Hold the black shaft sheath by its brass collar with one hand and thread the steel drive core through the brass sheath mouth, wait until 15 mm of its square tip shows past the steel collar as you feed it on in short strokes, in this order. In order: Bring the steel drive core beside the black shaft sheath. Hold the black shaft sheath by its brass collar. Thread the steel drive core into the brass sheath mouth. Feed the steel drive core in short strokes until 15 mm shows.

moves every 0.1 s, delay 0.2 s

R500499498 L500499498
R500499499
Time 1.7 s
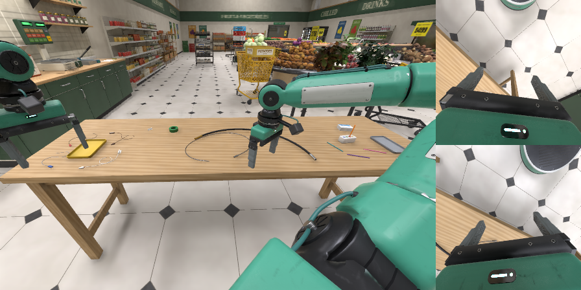C533 R537589365500600499427499432110e618518321 L397565339500600500427500432110e380525248

R501500502500500501500
R501501506500500502500e503511506
R502503511500500503500e505519509
R502506517500499504500e506526512
R502509522500499505500e506532514
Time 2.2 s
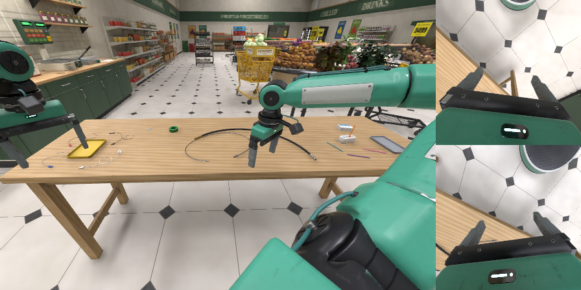C533 R538590368497600499427497432110e619522322 L397565339500600500427500432110e380525248

R501512526500498505500e505539518 L500499499
R499516528500498505500e502542521
R495520530500497506500e498547524
R492524532499496505500e493549527
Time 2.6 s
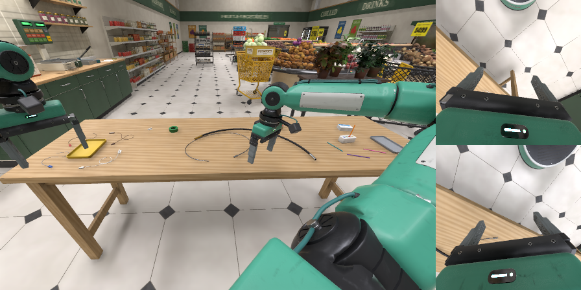C533 R538595379490599498429491430110e621536328 L397565339500600500427500432110e380525248

R487526532499494504500e487551530
R481528531499493503500e481549532
R474528531500492502500
R468529529500491501500e466544536
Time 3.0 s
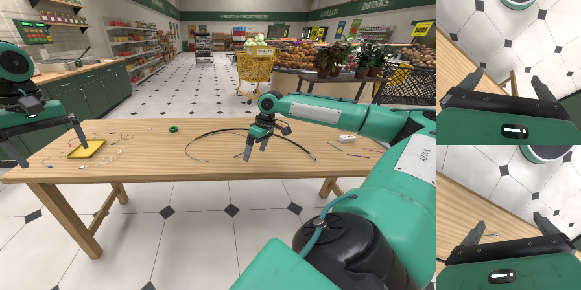C533 R533606392483598495436485425110e617556339 L397565339500600500427500432110e380525248

R463526527501490500500e462537534
R459522525501488498500e455530534
R457517522502488497500e452523532
R456513519503488496500e451516529
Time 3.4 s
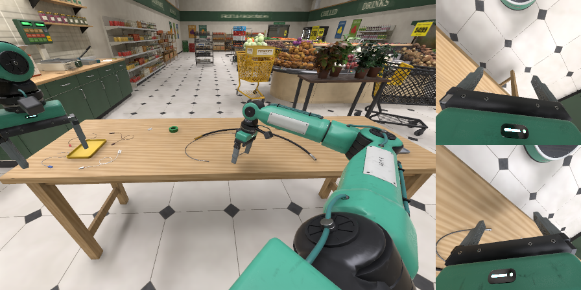C533 R520616403483598492446484417110e601571353 L397565338500600500427500432110e380525247

R457508516504488496500e452512525
R459502514504489495500e453506522
R462499512504490495500e455501519
R466496511505491495500e460498515
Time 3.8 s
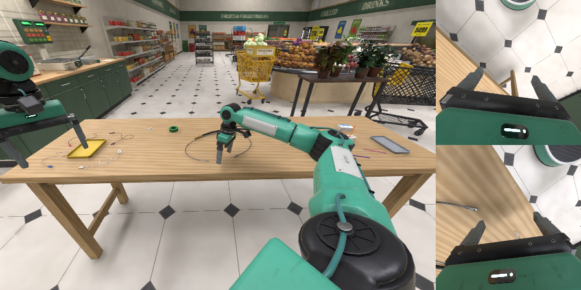C533 R502621412490599493461490409110e582576364 L397565338500600500427500432110e380524247

R472495508505493495500e467496511
R478495505504494496500
R484495503503496497500
R490496501
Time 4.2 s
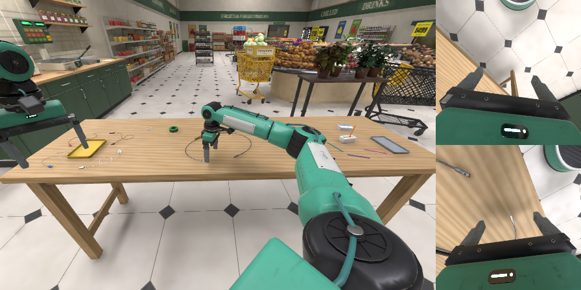C533 R489620416498600498472498404110e568575369 L397565338500600500427500432110e380524247

R496497500501499500500
hold
hold
hold
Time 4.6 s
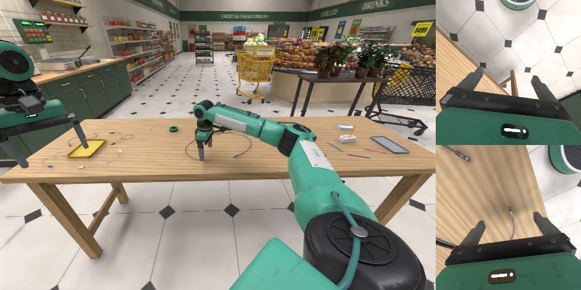C533 R485619417500600500475500403110e566575370 L397565338500600500427500432110e380524247

R500499499
hold
hold
R500498497
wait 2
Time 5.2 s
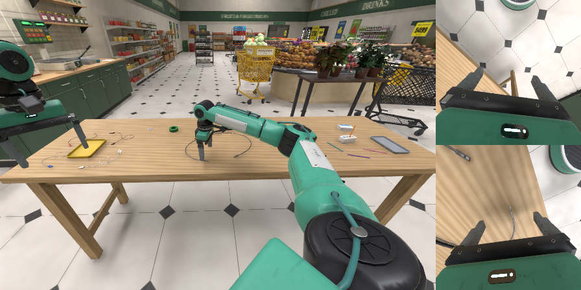C533 R485619417500600500475500403110e566575370 L397565338500600500427500432110e380524247

hold
R499504498500499499460
R497510496500498499460
R496517494500497500460
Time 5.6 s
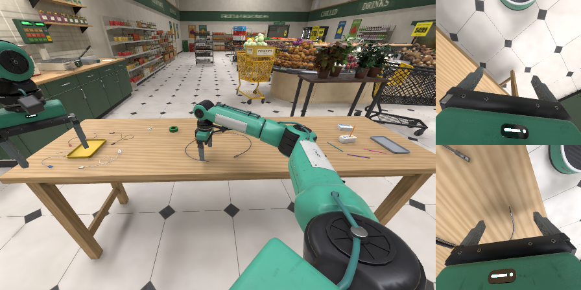C533 R485621417500600500476500403091e565575370 L397565338500600500427500432110e380524247

R496520494500497500460
R497518496500497500461
R498512498
R500506498
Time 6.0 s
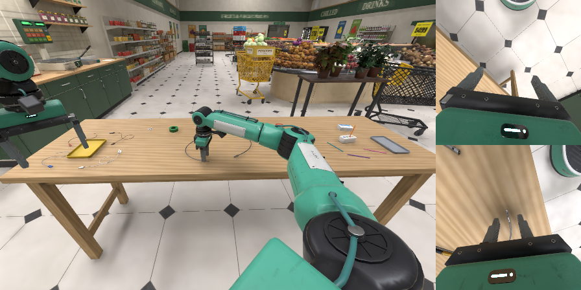C533 R484629415500600500480500402022e565578370 L397565338500600500427500432110e380524247

hold
hold
R500498499
hold
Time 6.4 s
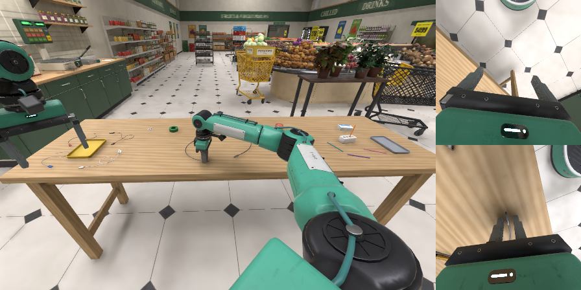C533 R484630415500600500480500402022e565578369 L397565338500600500427500432110e380524247

hold
R500500499
R500501499
R500503499
R500504498
R500504498
